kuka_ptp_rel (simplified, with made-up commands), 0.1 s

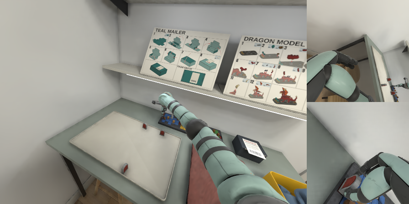R joints 73 52 -36 37 60 -82 77, 693 -523 52, -3 2 -100, 58 -81 -3, 17, tips 14 17 104, 13 57 105, 6 37 53. L joints -58 9 37 137 155 -80 46, 164 295 115, 35 -92 15, -85 -24 47, 81, tips 13 10 103, 18 -89 104, 3 -90 105. Torso joints 164. Base. Head -33 18. Camera 196 -51 523, 71 -51 -49, -52 -84 12

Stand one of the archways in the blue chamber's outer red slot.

R: PTP_REL {A1 0.02, A2 -0.26, A3 -0.10, A4 -0.50, A5 -0.22, A6 0.49, A7 -0.21}
R: GRIP(2.4)
